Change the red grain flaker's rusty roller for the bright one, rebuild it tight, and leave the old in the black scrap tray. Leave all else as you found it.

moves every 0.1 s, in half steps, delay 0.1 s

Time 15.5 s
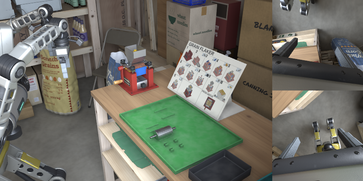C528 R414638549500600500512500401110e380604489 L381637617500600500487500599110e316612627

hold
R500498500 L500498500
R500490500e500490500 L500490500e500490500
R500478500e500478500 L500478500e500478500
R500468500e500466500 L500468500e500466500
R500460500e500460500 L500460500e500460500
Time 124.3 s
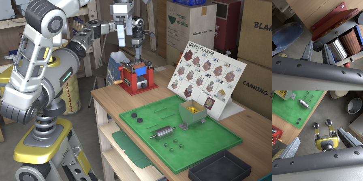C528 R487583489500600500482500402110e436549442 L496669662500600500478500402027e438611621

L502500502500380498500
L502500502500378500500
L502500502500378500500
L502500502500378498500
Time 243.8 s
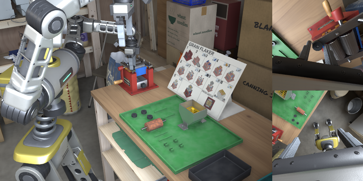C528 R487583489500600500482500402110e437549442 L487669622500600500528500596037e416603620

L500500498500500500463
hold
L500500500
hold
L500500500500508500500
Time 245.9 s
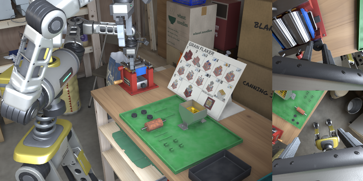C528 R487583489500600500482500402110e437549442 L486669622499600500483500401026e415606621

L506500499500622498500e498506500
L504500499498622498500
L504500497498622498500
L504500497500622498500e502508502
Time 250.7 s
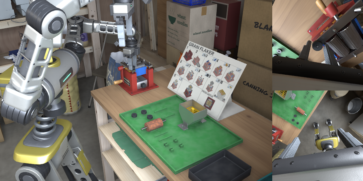C528 R487583489500600500482500402110e437549442 L487669622500600500538500592037e416603620

hold
hold
L500500500500500500463
hold
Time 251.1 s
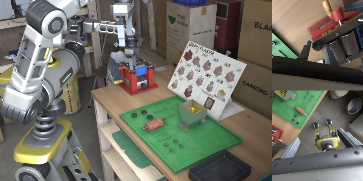C528 R487583489500600500482500402110e437549442 L487669622500600500527500596037e416603620

hold
hold
L500500500500528500500
L500500500500574500500
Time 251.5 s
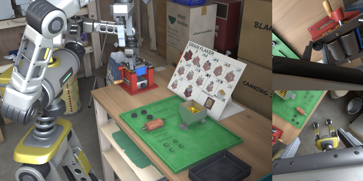C528 R487583489500600500482500402110e437549442 L487669622500600500529500596027e416603620

L500500500500608500500e496506501
L500500502500620500500
L500500502500622500500
L500500502500622500500e496504501
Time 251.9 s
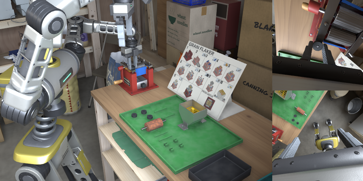C528 R487583489500600500482500402110e437549442 L487669622500600500588500548027e416604620

L502500502500622500500
L503500504500622498500
L503500504500622498500e502510502
L505502503502622498500
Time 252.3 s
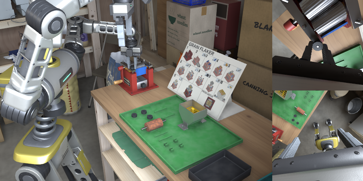C528 R487583489500600500482500402110e437549442 L487669622500600499592500461027e415604620

L505502503502622498500
L504502501500622498500
L506502501500622498500e498504500
L506502501500622498500
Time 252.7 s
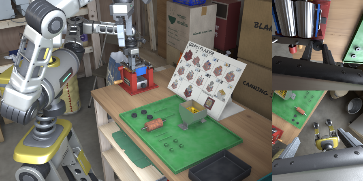C528 R487583489500600500482500402110e437549442 L486669622499600500527500404027e415605621

L506502501500622498500
L506502499500622498500e502510502
L506502499500622498500
L506502497498622498500
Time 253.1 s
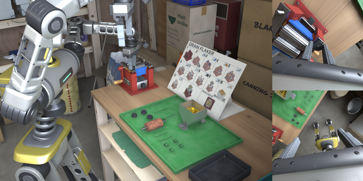C528 R487583489500600500482500402110e437549442 L486669622499600500442500419027e415606621

L506502497498622498500
L506502497498622498500e498504500
L506502497498622498500
L503502495498622500500
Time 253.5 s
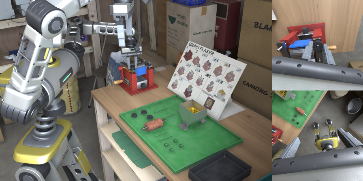C528 R487583489500600500482500402110e437549442 L487669623500600500400500495027e415607621

L503502495500622500500e502508502
L501502496500622500500
L501502496498622500500
L502502498498622500500
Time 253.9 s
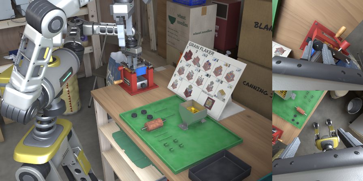C528 R487583489500600500482500402110e437549442 L487669622500600500433500575027e415608621

L502502498500596500500e498506500
L500502498500548500500
hold
hold
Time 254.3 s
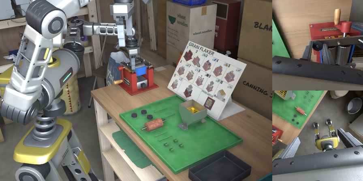C528 R487583489500600500482500402110e437549442 L487669622500600500482500598027e415608621

hold
L500500498500500500510
hold
L500500500
hold
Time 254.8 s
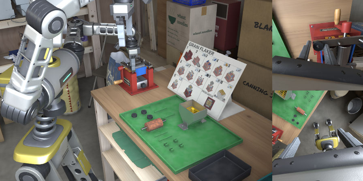C528 R487583489500600500482500402110e437549442 L487669622500600500482500598037e415608621

L500500502500472500500
L500500500500426500500
L500500500498394500500
L500500500498382500500e500500500
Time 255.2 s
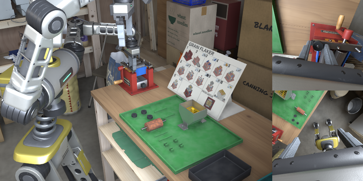C528 R487583489500600500482500402110e437549442 L487669622500600500449500586037e415608621

L500500500500380500500
L500500500500380500500
L500500500500380500500e500498500
L500500500500380500500
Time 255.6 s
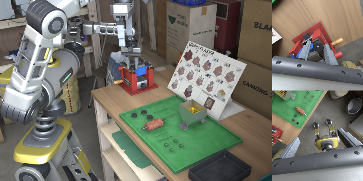C528 R487583489500600500482500402110e437549442 L487669622500600500401500516037e415607621

L500500500500382500500
L500500500500382500500e500500500
L500500500500380500500
L500500500500380500500
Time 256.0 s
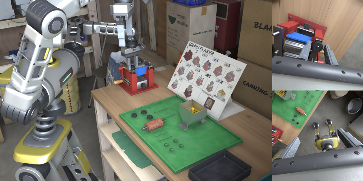C528 R487583489500600500482500402110e437549442 L487669622500600500425500434037e415607621

L500500500500380500500
L500500500500380500500e500500500
L500500500500406500500
L500500500500454500500
